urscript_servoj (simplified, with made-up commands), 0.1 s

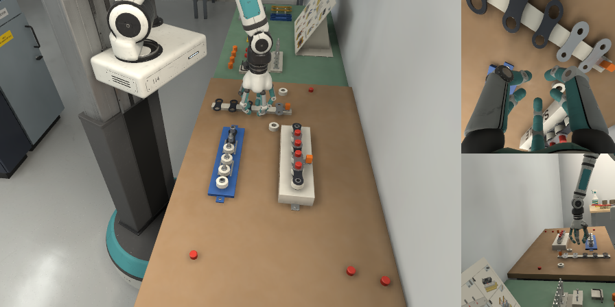R joints -35 29 132 -1 19 37, 365 215 930, 0 -1 -100, 100 -2 0, 47, tips 0 -31 147, 30 -10 146, 18 25 147, -19 25 146, -30 -10 146. Torso joints 793. Base. Camera 805 -648 1620, -39 61 -69, 85 53 0
servoj([-0.6142, 0.4992, 2.3095, -0.0121, 0.3365, 0.6411])
rq_move(180)
set_thumb([0.000, -0.031, 0.147])
set_index([0.030, -0.010, 0.146])
set_middle([0.018, 0.025, 0.147])
set_ring([-0.019, 0.025, 0.146])
set_little([-0.030, -0.010, 0.146])
set_torso([0.793])
set_base([0.000, 0.000, 0.0000])

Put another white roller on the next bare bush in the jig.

servoj([-0.7174, 0.5560, 2.2072, 0.0115, 0.3780, 0.6958])
set_little([-0.029, -0.010, 0.146])
set_base([0.000, 0.000, 0.0001])
